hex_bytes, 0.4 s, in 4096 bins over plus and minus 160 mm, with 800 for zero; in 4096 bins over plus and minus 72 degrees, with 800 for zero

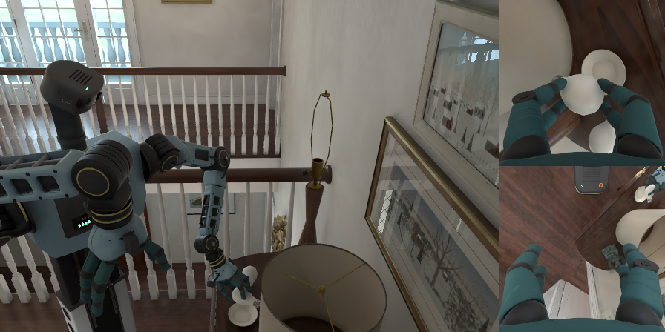R -203 498 457, 0 100 0, 68 0 73, 112, tips 19 -66 131, 19 66 131, -19 66 131, -19 -66 131. L -22 1083 934, 52 81 -27, -71 59 38, 40, tips 19 28 130, 19 -28 131, -19 -31 131, -19 31 131. Camera 1973, 1 51 86, 100 -1 0

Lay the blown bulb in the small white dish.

800800800800800800000800800800800800800800800800800800800810836876800800800C56800800800800800800800800800800800800
